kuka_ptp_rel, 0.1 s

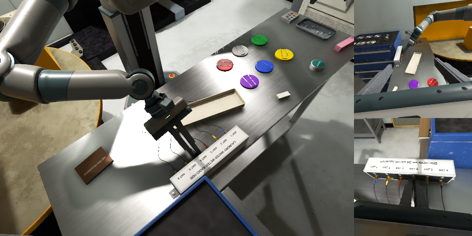R joints 80 57 -93 109 -135 55 76, 724 -315 35, 65 8 -75, -9 -98 -18, 7. L joints 59 32 -18 85 -70 96 -42, 645 163 292, -6 -92 -38, -100 4 5, 128. Torso joints 675. Camera 900 -472 600, -46 30 -84, 67 74 -10

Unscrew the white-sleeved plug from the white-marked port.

R: PTP_REL {A1 1.01, A2 -4.81, A3 -3.35, A4 -1.08, A5 -2.66, A6 8.90, A7 -2.01}
R: GRIP(0.4)
